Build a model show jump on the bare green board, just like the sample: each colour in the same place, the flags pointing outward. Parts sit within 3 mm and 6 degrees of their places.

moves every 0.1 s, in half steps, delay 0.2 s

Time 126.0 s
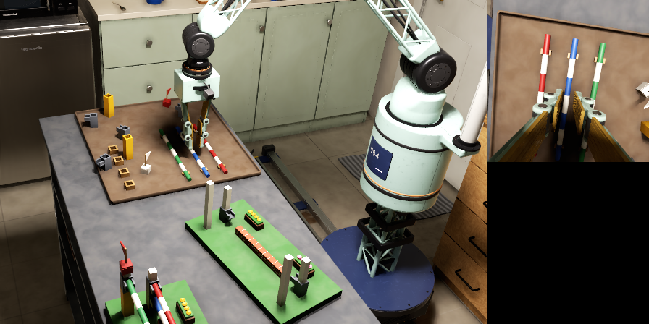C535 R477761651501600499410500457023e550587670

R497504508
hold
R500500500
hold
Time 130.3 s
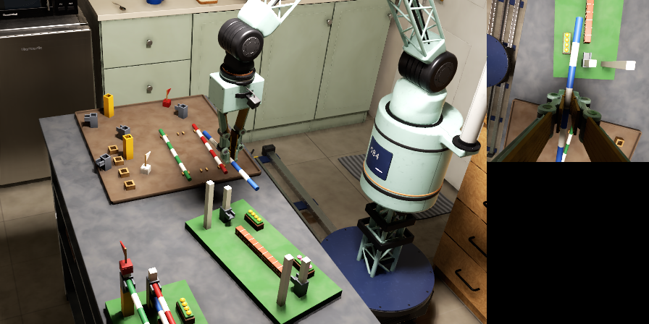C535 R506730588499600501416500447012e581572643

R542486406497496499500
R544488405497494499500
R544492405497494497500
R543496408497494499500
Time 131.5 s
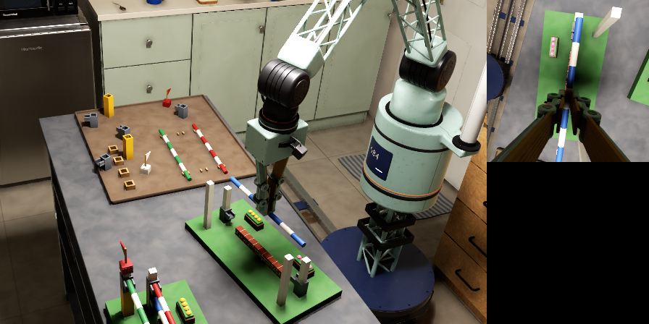C535 R529731538500600502420501440012e592582614

R498568501
R500560500
R501548502
R501532502
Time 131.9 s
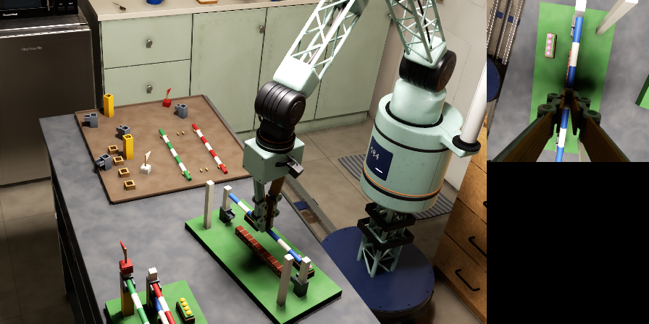C535 R529745538500600501420501440012e589587609

R500522500
hold
hold
hold
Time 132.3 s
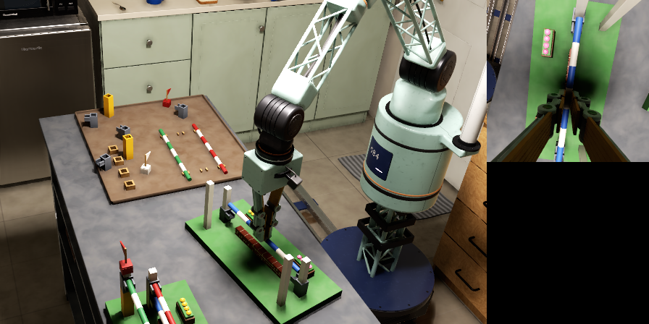C535 R529752538500600501420500440012e586590607

R500500500
hold
R501504502
R501510502498500501500
R501512502
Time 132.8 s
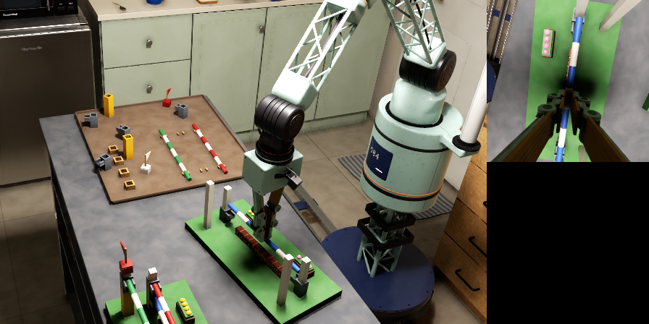C535 R529751538500600501420500440012e586590607

R500510500
R500510500
R500510500
R500508500
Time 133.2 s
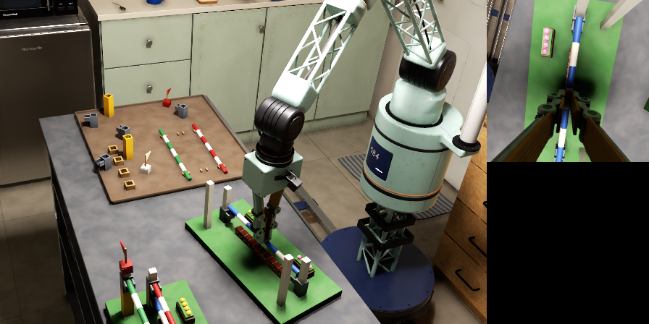C535 R529754538499600500420499440012e586591607

R500508500
R500510500
R500510500
R500508500
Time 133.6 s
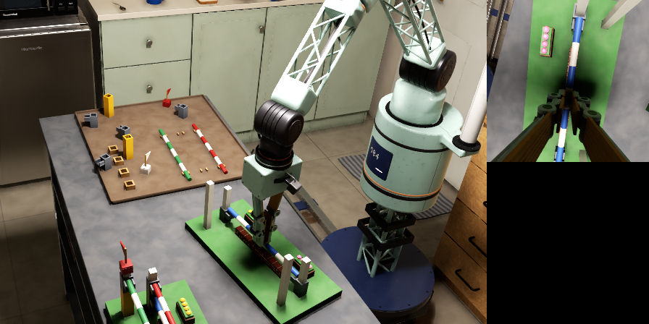C535 R529756538499600500420500440012e585592606

R500508500
R500508500
R500508500
hold
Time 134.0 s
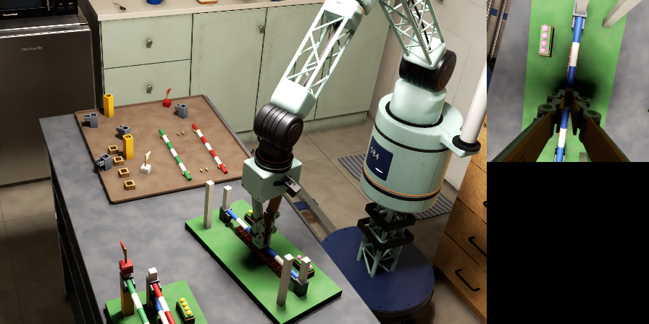C535 R529758538499600500420500440012e585593605

hold
hold
hold
R500500500500500500515
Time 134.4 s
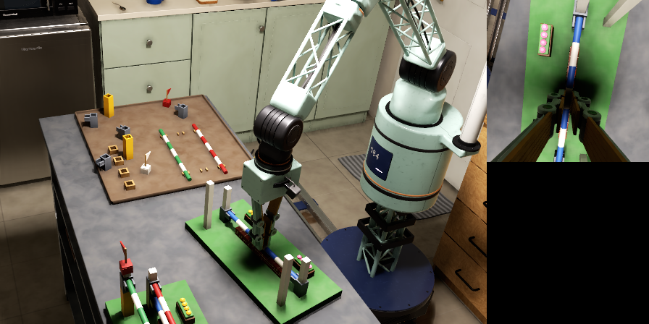C535 R529759538499600500420499440012e585593605

R500500500500500500510
hold
hold
R500492500
R500474500
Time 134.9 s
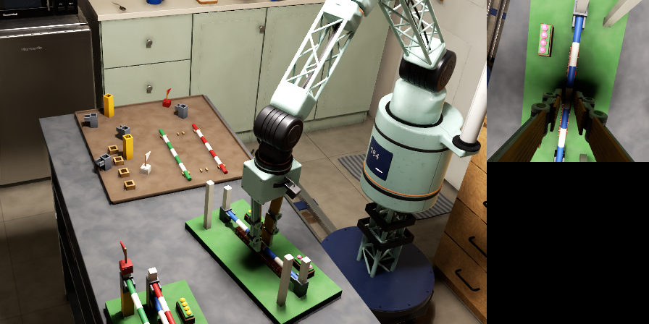C535 R529759538499600500420499440022e585593605

R499450503500498500516
R497430503
R488416513
R477410529502498499500
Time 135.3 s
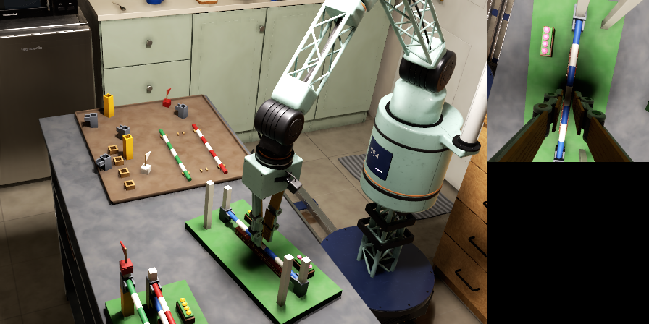C535 R529753538499600500421499439022e586590607

R461414543502496499500
R448426558501496497500
R438442570501496497500
R434456576502494499500
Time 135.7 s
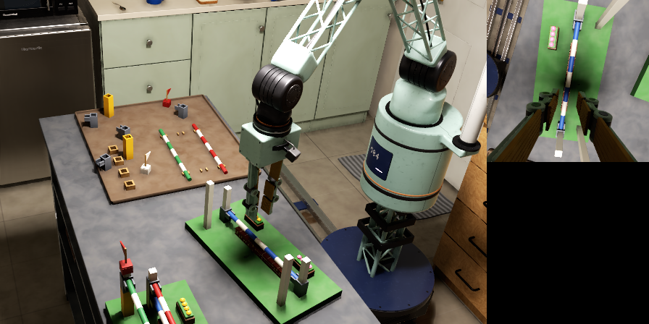C535 R524734544498600500422498438038e589581617

R432470579502494499500
R427482581502496499500
R426488584503496501500
R428492583503494501500
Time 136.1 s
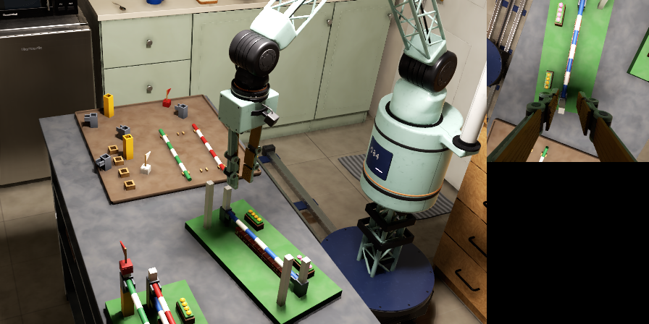C535 R510723560500600499424499434038e585577629

R428498583503494501500
R426504584503496501500
R428506583503496501500
R428508583503494503500
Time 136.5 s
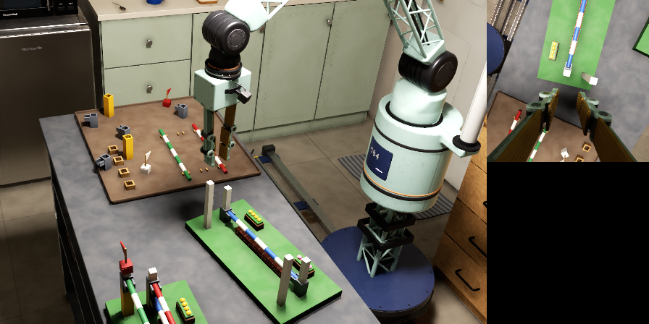C535 R494721579500600499427499431038e577577638

R428510583503494503500
R429512582503496501500
R428516583501496502500
R428518583501494504500
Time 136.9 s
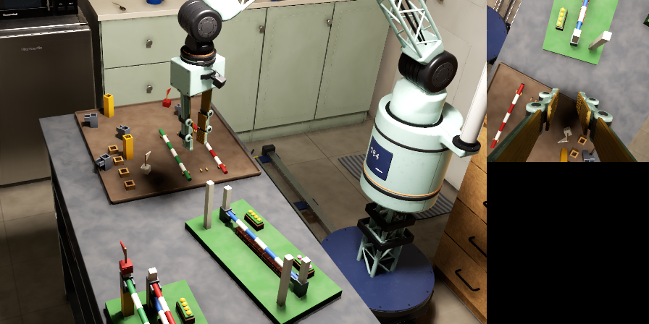C535 R478723597501600499430500428038e568579647

R430518584501494504500
R429518582503496503500
R428520583503496503500
R429522580501494504500
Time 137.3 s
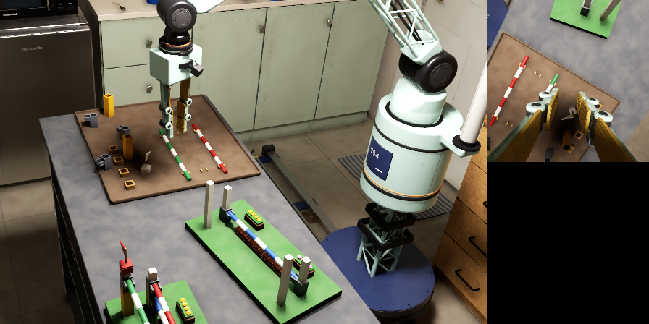C535 R463726616501600499433500426038e557584656

R429524580501494502500
R429526580501496502500
R429530580501496504500
R431532580501494504500
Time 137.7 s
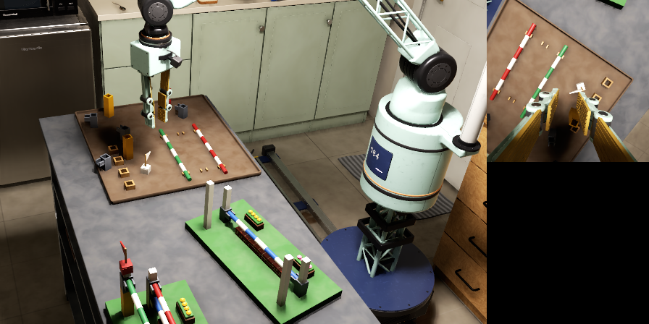C535 R447731634502600499436500423038e546592664

R432536577501494504500
R434544576501496504500
R441548569501496504500
R450550557
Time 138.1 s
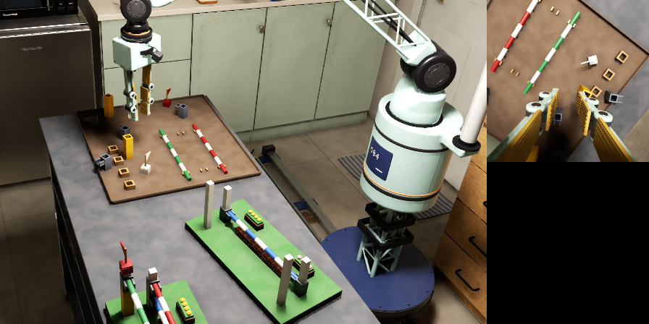C535 R430739654502600499440501420038e532606675

R463550541
R475548525
R486540514
R493528505501498504500
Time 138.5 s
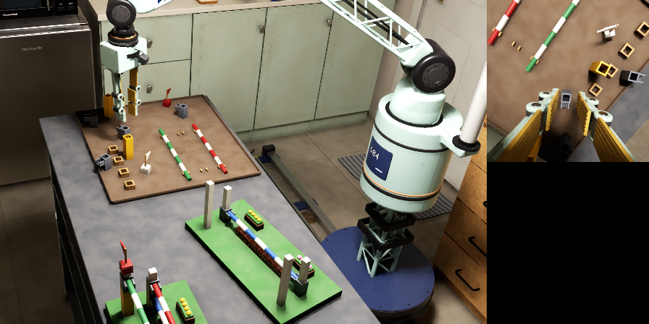C535 R421748665502600499441500419038e526615680

R498514501
R500506500
hold
hold
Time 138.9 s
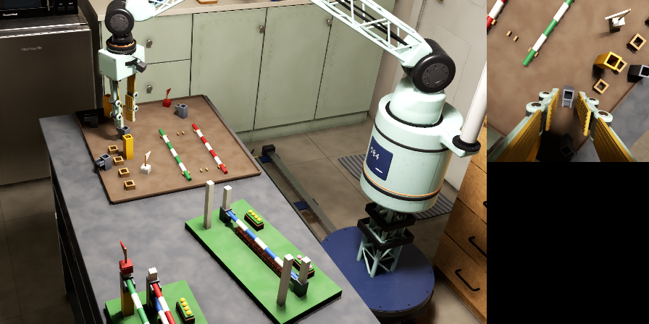C535 R419755667501600500442500419038e523618681

hold
R499516498
R499532496
R499546496
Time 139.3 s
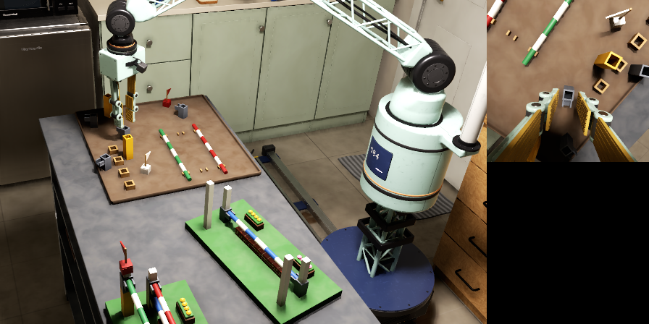C535 R419755667500600500442500419038e523618681

R500546500
R501538502501500502500
R500528500
R502512499
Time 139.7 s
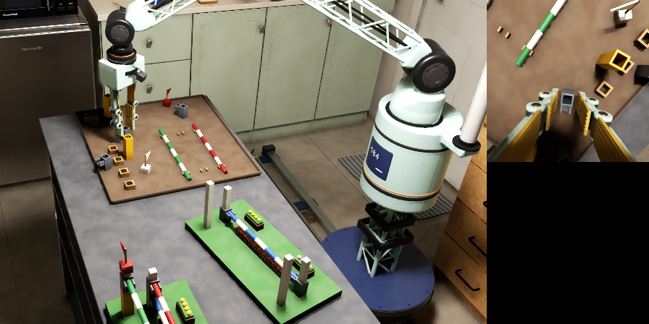C535 R419764666501600500442500419038e521622680

R500504500
hold
R500500500500500500476
R500500500
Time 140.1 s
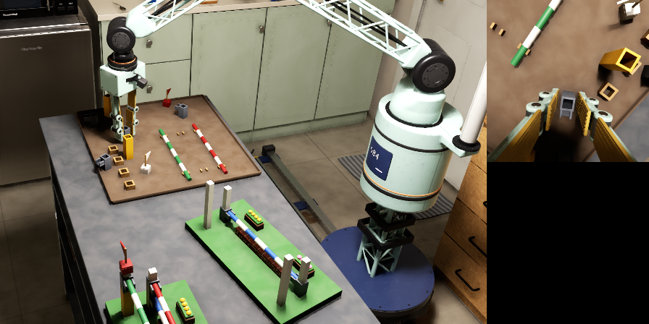C535 R419768666500600500442500419038e520624680

hold
hold
hold
hold
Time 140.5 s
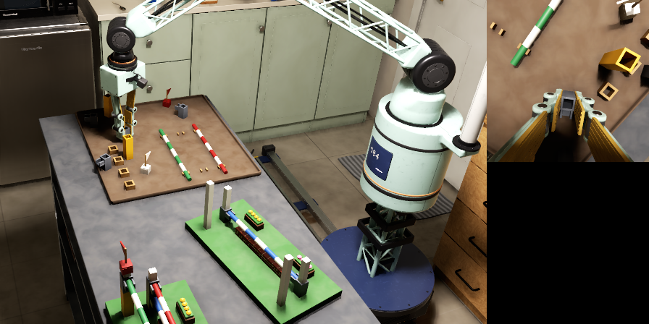C535 R419768666500600500442500419023e520624680

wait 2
R500482500
R500462500
R505438496
R510428487
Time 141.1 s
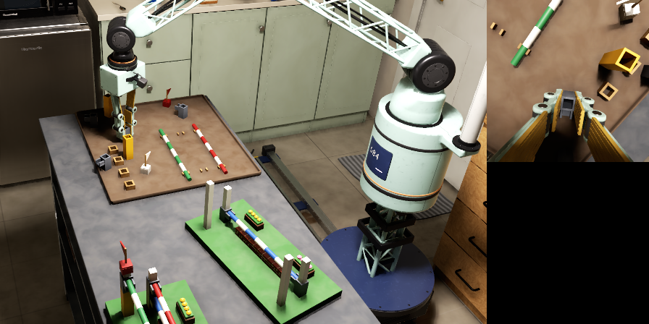C535 R419766666500600500442500419023e520623680

R525420471499502498500
R540422454
R553430438501502497500
R560440429501504497500
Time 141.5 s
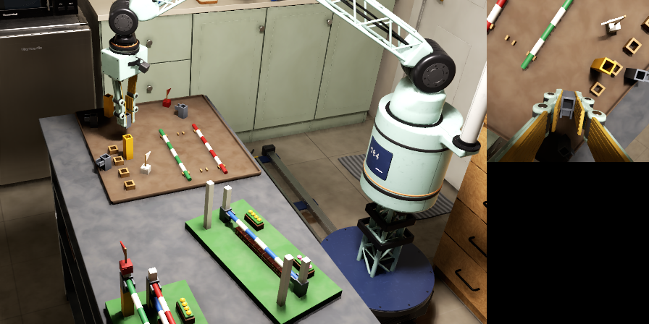C535 R421751663499600500441499419023e526613679

R564452423501506497500
R566458422500504496500
R567464419500504496500
R569468419499504496500
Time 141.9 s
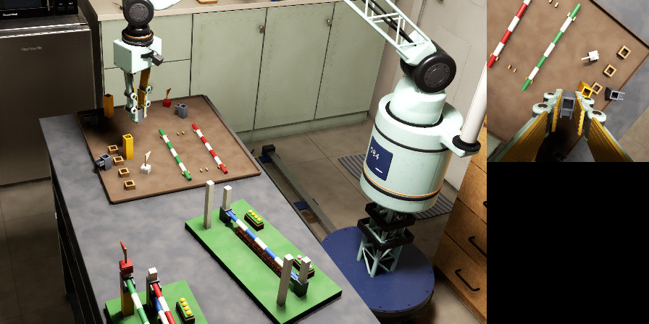C535 R434738648498600500439499421023e538599671

R571472418499504496500
R571474418499504496500
R570478416499504496500
R570480416499504496500
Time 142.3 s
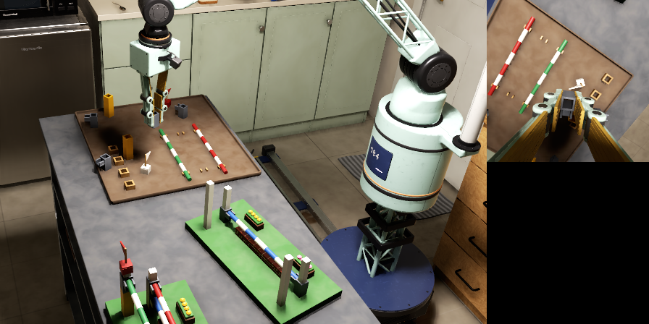C535 R449730631498600501436499423023e549590662

R572482415499506496500
R572484415
R572484415499504496500
R570484416499504496500
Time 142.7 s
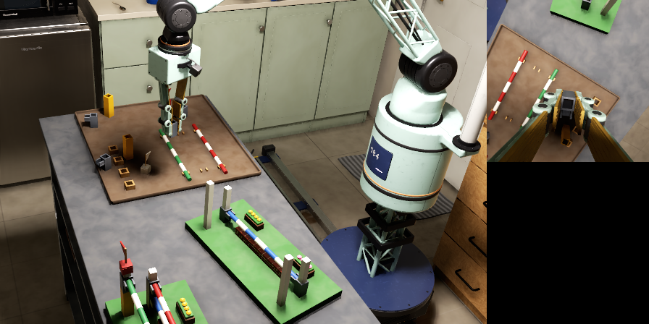C535 R464725612498600501433499426023e560583654

R570486416499504496500
R571488413499504496500
R571490413499506498500
R572490415
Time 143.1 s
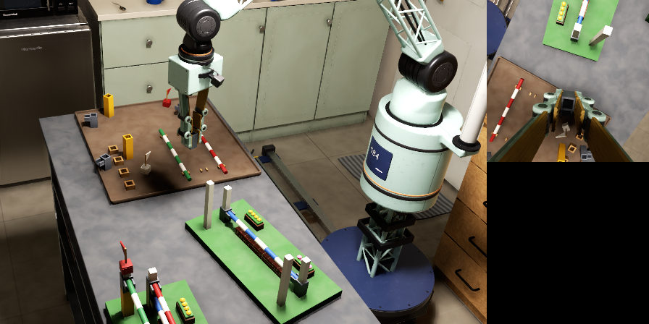C535 R480722594499600501431500428023e570579645

R572488417499504496500
R572490415497504497500
R572492415497504497500
R572492415499504498500
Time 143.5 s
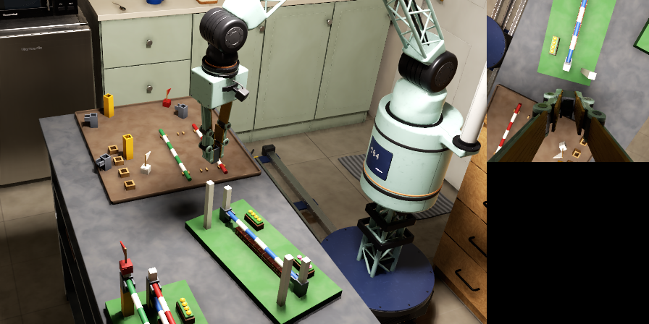C535 R496719575499600501428500430023e579577636

R570494416499506498500
R570494416
R572496415497504497500
R572498415497504497500
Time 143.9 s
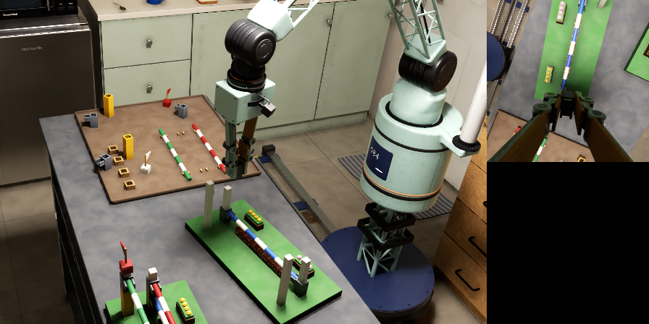C535 R511717556499600501426500433023e587576627

R570500416497504499500
R572500415497504499500
R572504415497506499500
R570508416
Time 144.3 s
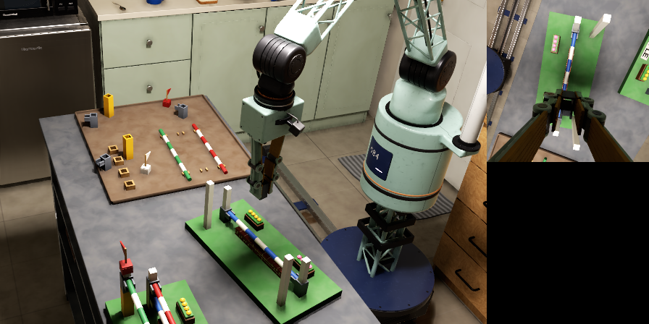C535 R527717538499600501423500436023e594578617

R571514418497504499500
R568520421
R557528432497502499500
R545538445
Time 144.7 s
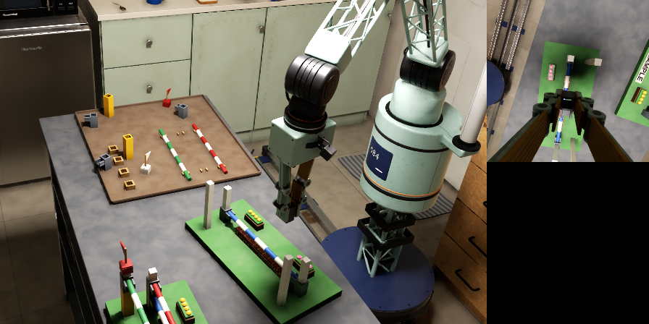C535 R545719517499600501421500439023e603583604

R529542465
R515544483
R504534494
R500522500
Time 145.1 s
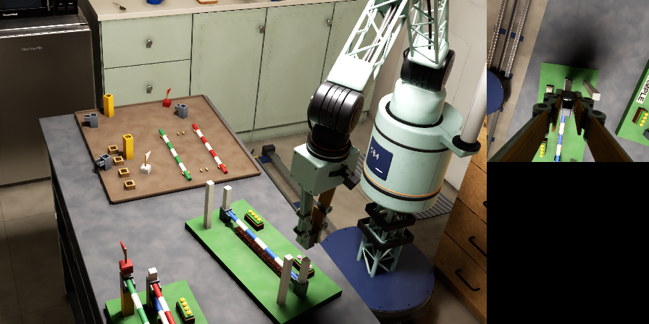C535 R553726507499600502420500439023e605588597

R499510503
R500504500
hold
R500500500
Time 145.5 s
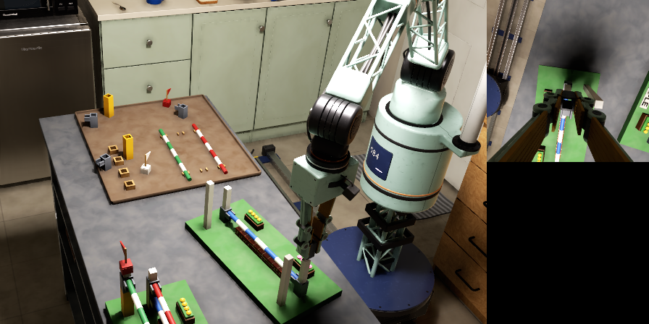C535 R554731506500600500421500439023e604589596

hold
R501504502
R501510502
R500512500
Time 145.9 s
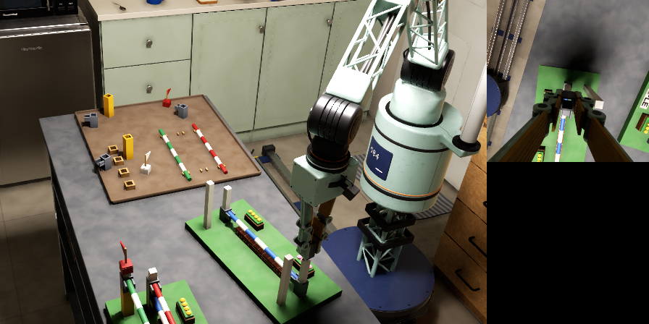C535 R554731506500600500421500439023e604589596

R500510500
R500510500
R500510500
R500510500
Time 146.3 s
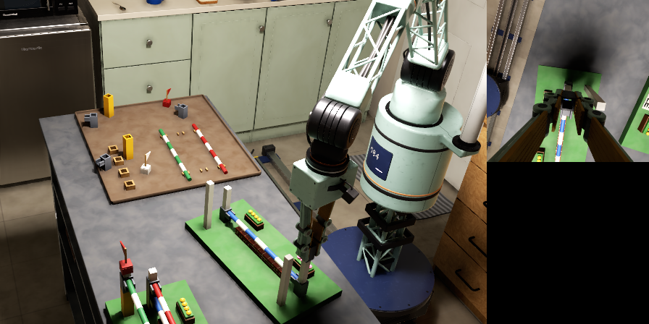C535 R554734506500600500421500439023e604590595

R500508500
R500508500
R500508500
hold
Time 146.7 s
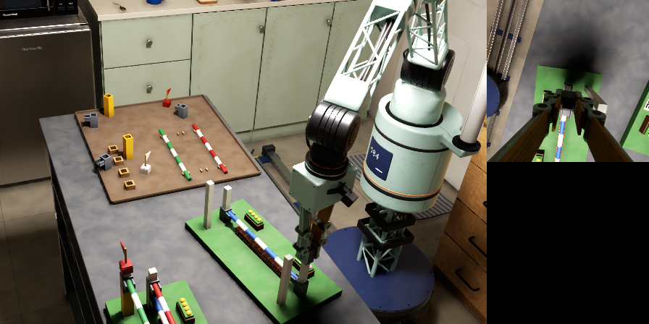C535 R554736506500600500421500439023e603591594

hold
hold
R500514500
R500530500
R500544500
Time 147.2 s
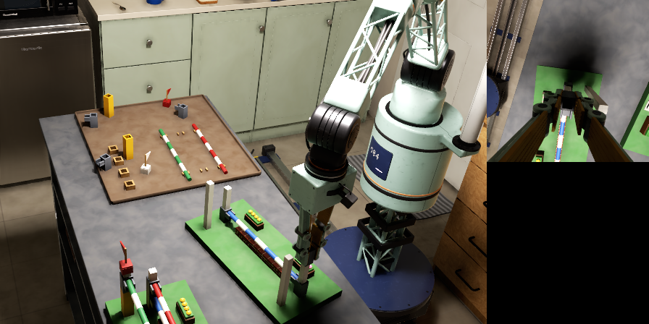C535 R554737506500600500421500439023e603591594

R500550500
R500548500
R500538500
R500526500
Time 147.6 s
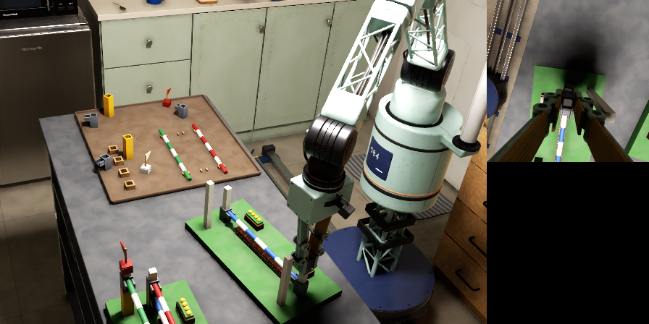C535 R554746506500600501421500439023e602595591

R500518500500500500514
R500508500500500500510
hold
hold
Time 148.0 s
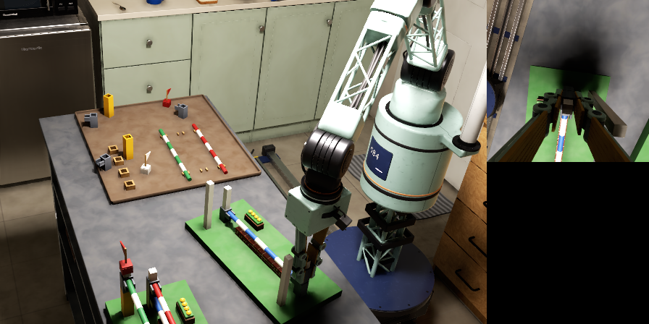C535 R554752506500600501421500439024e600598589

hold
hold
R500484500
R500464500
R500440500
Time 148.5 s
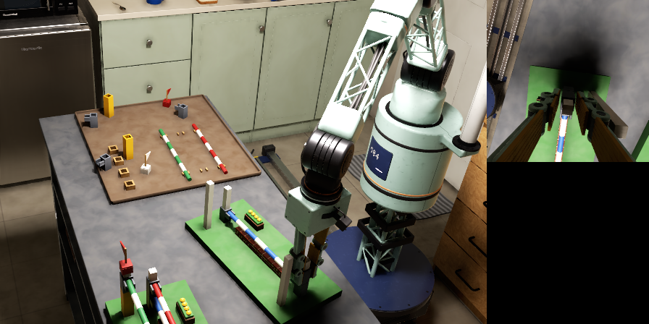C535 R554752506500600500421500439033e600598589

R500430500
R501428502
R497436503500500500505
R486446512502502499500
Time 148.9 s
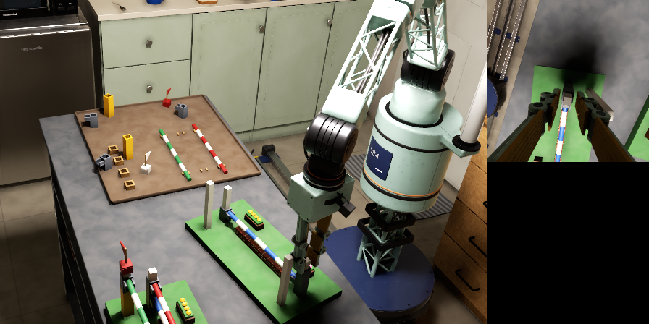C535 R554741506500600500421500439033e603593593

R471452531501504497500
R453462549501508497500
R438468566502512499500
R430478573500518500500
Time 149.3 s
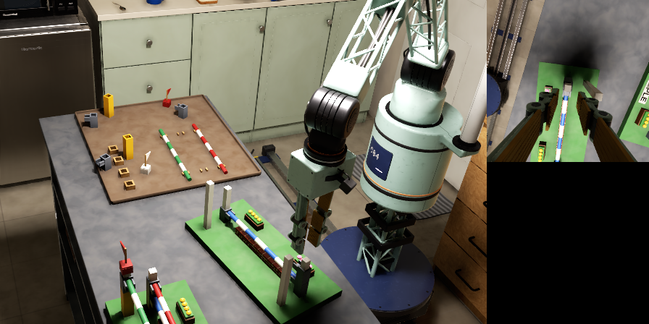C535 R551728509500600500420500440038e603587599

R426484579500522500500
R425488582502526499500
R426496579503528501500
R424498580503528501500
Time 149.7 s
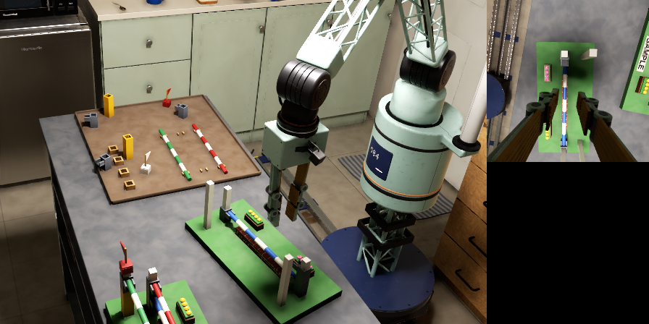C535 R536722525500600499413500451038e597582610

R424496580503530501500
R424500580503530501500
R426502579503528501500
R426502579503528501500
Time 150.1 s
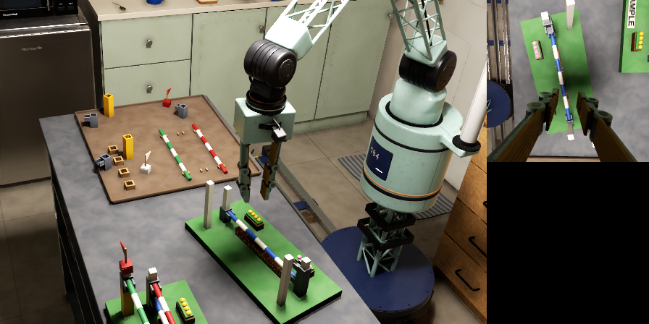C535 R519721543501600499404500472038e589579620

R426504579503528501500
R426506579503528501500
R426506579503528503500
R426506579503530503500
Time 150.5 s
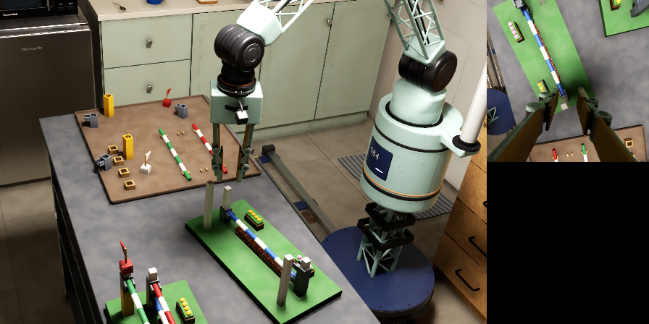C535 R501722563501600499400501496038e578580631

R426506579503530501500
R424508580503528501500
R426510579501528504500
R426508579501528504500
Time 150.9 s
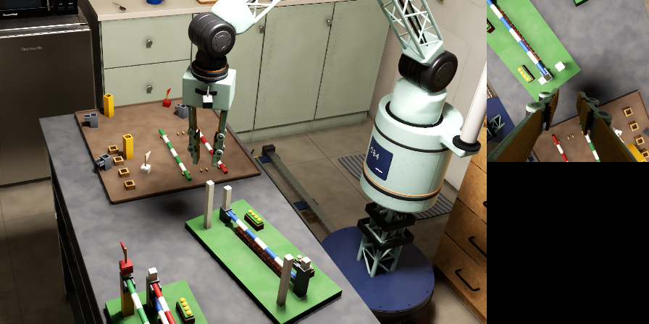C535 R487723578501600499401501516038e571581637

R425508577503528503500
R425510577503528501500
R426510579501528502500
R424512580501528504500
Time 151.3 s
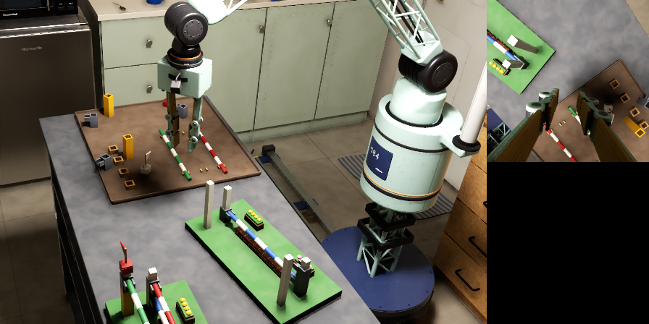C535 R470725596501600500407501537038e562585645

R426512579501528504500
R427512577501530504500
R426514579501530504500
R426512579503528503500
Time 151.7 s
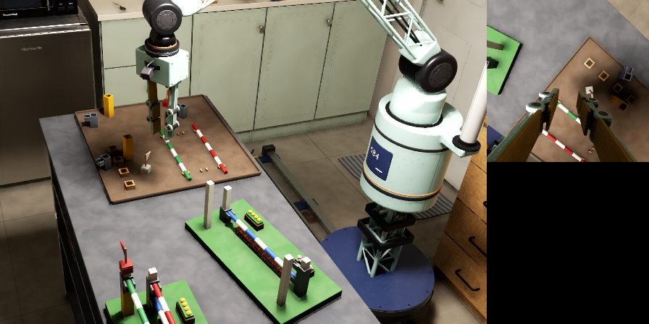C535 R454727614501600499418501557038e551591654

R426514579503528501500
R425516577501528502500
R425518577501528504500
R427518577501528504500
